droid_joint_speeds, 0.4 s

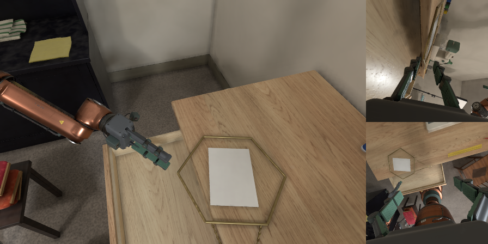R joints 115 42 -67 58 -74 115 -134, 584 -74 1291, 0 0 -100, 0 -100 0, 138. L joints -7 61 -39 104 11 27 117, 480 263 785, 65 -74 -16, 11 -12 99, 39. Torso joints 381. Camera 457 -33 1333, 17 59 -79, 96 -28 -1

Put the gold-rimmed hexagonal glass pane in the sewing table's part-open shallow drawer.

[0.00, 0.00, 0.00, 0.00, 0.00, 0.00, 0.00, 0.00, 0.21, -0.14, -0.13, -0.09, -0.01, -0.15, 0.01, 0.84, 0.000]
